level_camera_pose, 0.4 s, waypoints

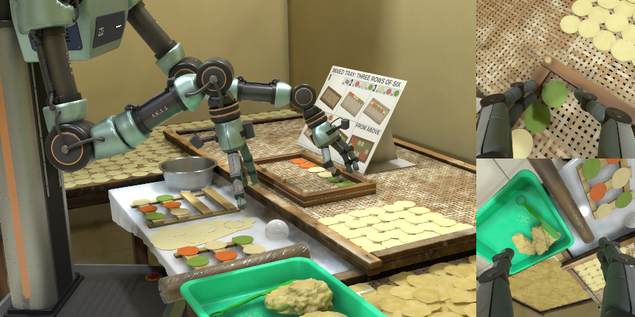R -5 425 1285, 20 98 -2, 11 0 99, 126, tips 0 -75 146, 12 74 147, -12 74 147. L 268 543 1762, 46 87 -20, -56 11 -82, 58, tips 0 38 146, 12 -37 147, -12 -37 147. Base. Camera 653, -1 27 96, 100 5 0
R499606571520598498511500599126t500500500i500500500m500500500 L567636690546587480444511418058t500500500i500500500m500500500 B500500500

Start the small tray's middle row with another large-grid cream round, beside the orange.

L527630688537587466421510440062t500502500i500497500m500498500
